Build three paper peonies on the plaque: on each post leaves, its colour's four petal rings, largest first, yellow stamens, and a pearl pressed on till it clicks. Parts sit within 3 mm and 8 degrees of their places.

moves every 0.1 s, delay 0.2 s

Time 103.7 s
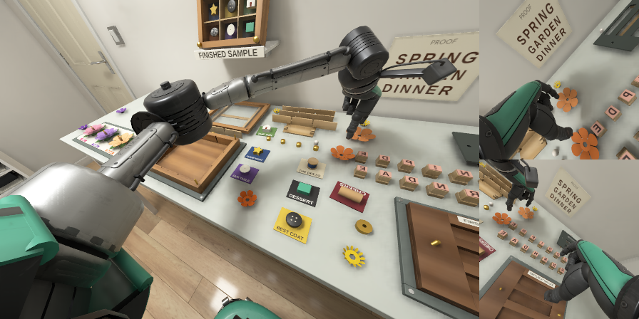C543 R587548282500600500549500587057t515498624i515596625m506543574r490540566l478539559e612522185 L570573350500600499432499427047t515496625i515411626m506457574r490460566l479461560e469531320 E531530

L510505507501495499500
L504501504
L501501501
hold
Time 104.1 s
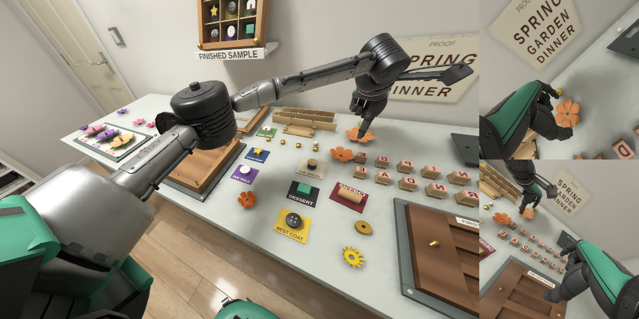C543 R587548282500600500549500587057t515498624i515596625m506543574r490540566l478539559e613523186 L576576354500600500438500422047t515496625i515411626m506457574r490460566l479461560e477532317 E531530

hold
hold
hold
L498508501
L498516501
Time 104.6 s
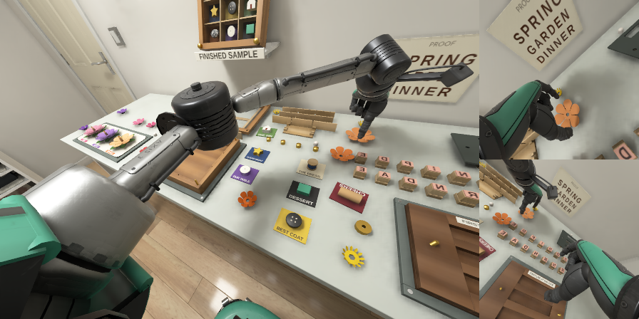C543 R587548282500600500549500587057t515498624i515596625m506543574r490540566l478539559e612523186 L576576354500600500438500422047t515496625i515411626m506457574r490460566l479461560e477532317 E531530

L498517501501500500500
L499513500
hold
L500503500
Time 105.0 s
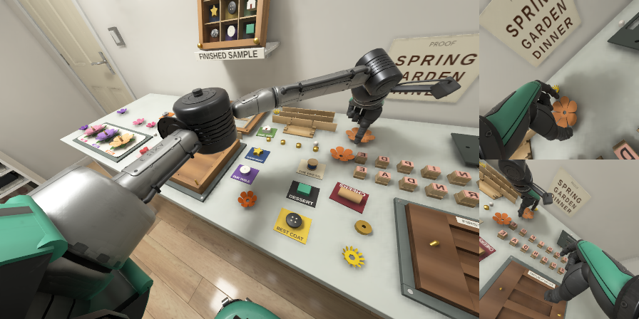C543 R587548282500600500549500587057t515498624i515596625m506543574r490540566l478539559e612523185 L576582354500600501438501422047t515496625i515411626m506457574r490460566l479461560e476535317 E531530

hold
hold
Lt500498500i500502500
Lt500493500i500508500
Lt500489500i500511500
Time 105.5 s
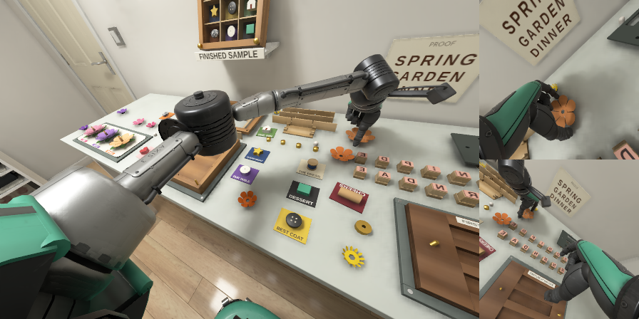C543 R587548282500600500549500587057t515498624i515596625m506543574r490540566l478539559e612523186 L576583354500600501438501422046t515496625i515411626m506457574r490460566l479461560e476535317 E531530

Lt500490500i500511500
Lt500497500i500500499
Lt500500499i500502500m500500499r500500499l500500499
L499497500m500500498r500500498l500500498
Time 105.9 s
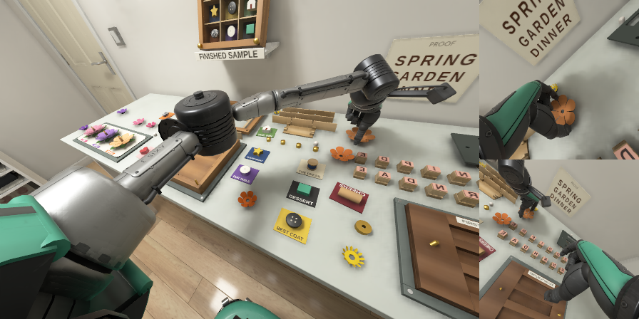C543 R587548282500600500549500587057t515498624i515596625m506543574r490540566l478539559e612523186 L576583354500600501438501422035t515489625i515419625m506457574r490460566l479461560e476535317 E531530

L496486500t500499500i500504500m500500497r500500497
L490474501t500497500i500504500l501499498
L476468503500498500500m500500498r500499498
L462470506500496500500t500496500e465486513
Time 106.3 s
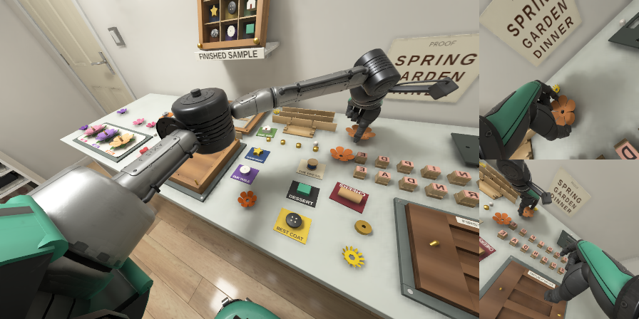C543 R587548282500600500549500587057t515498624i515596625m506543574r490540566l478539559e612523185 L574578354500600501438501422036t515490624i515420625m506457571r490460564l478461558e474533318 E531530

L452479508499496500500e454490513
L446489509499495500500e450496511
L444494509499495500500e449499508
L444495508499495501500e449500504
